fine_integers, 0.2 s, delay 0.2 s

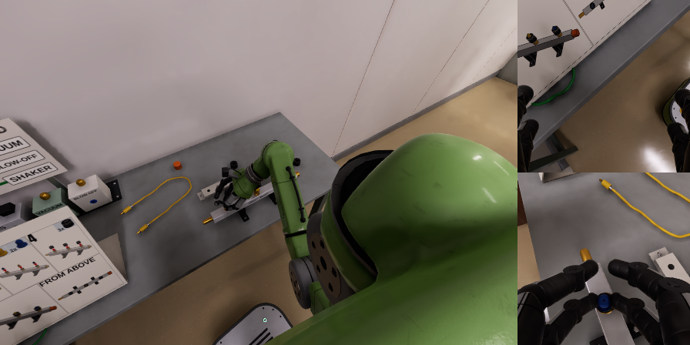R 456 -171 133, 31 61 -73, 89 -45 0, 8, tips 18 -12 147, 18 12 146, -18 12 147, -18 -12 147. L 347 431 109, 50 -35 -79, -73 -66 -18, 126, tips 18 74 147, 18 -74 147, -18 -74 147, -18 74 147. Base. Head -37 52. Camera 91 -45 749, 49 -37 -79, -60 -80 0
45612,-17087,13268,-22270,-13643,-8816,819,1842,-1208,14677,1842,1212,14649,-1842,1211,14685,-1842,-1236,14704,34651,43132,10879,25955,-12530,9749,12610,1842,7401,14657,1842,-7408,14653,-1842,-7409,14653,-1842,7409,14653,0,0,0,-6479,9047

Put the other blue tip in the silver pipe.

45618,-17071,13225,-22269,-13635,-8816,3480,1842,-2746,14681,1842,2771,14650,-1842,2824,14487,-1842,-2813,14501,34680,43123,10878,25960,-12539,9755,12610,1842,7402,14656,1842,-7410,14652,-1842,-7410,14652,-1842,7410,14652,-10,-17,0,-6473,9047
